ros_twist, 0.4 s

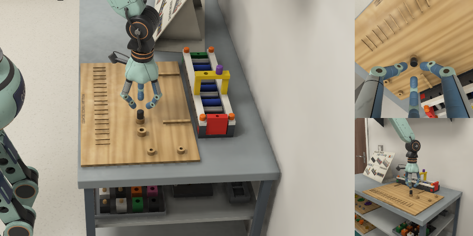R 452 -155 944, 0 1 -100, 89 46 0, 32, tips 0 -24 146, 21 12 147, -21 12 146. Base. Camera 344 -1460 1951, 13 77 -63, 99 -11 6

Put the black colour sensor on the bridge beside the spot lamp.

twist: {linear: {x: -0.003, y: -0.001, z: -0.026}, angular: {x: 0.00, y: 0.00, z: 0.00}}
gripper: {position: 0.032}
thumb: {thumb_x: 0.000, thumb_y: 0.000, thumb_z: 0.000}
index: {index_x: 0.000, index_y: 0.000, index_z: 0.000}
middle: {middle_x: 0.000, middle_y: 0.000, middle_z: 0.000}
cmd_vel: {linear: {x: 0.000, y: 0.000}, angular: {z: 0.000}}
